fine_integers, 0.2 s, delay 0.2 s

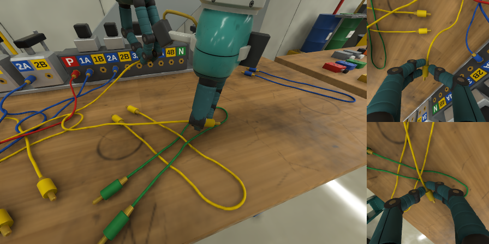R 363 -30 50, 3 9 -100, 95 -32 0, 5, tips 0 -12 143, 12 3 146, -12 17 145. L 512 90 111, -1 0 -100, 62 78 0, 6, tips 0 9 143, 12 -12 147, -12 -17 145. Base. Head 0 43. Camera 191 0 203, 73 0 -68, 0 -100 0
36273,-3023,4973,-25039,-17933,-1167,549,0,-1222,14338,1152,341,14593,-1151,1732,14538,51221,9021,11086,-10322,-29574,-19,599,0,859,14334,1151,-1168,14687,-1152,-1732,14503,0,0,0,6,7508

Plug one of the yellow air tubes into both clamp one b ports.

35918,-1758,7947,-21047,-22874,-910,0,0,1084,13106,1152,-1615,13482,-1152,-68,13790,46272,14905,11433,-7066,-30545,-33,0,0,-1535,12937,1151,1228,13500,-1152,187,13732,0,-3,1,19,7496
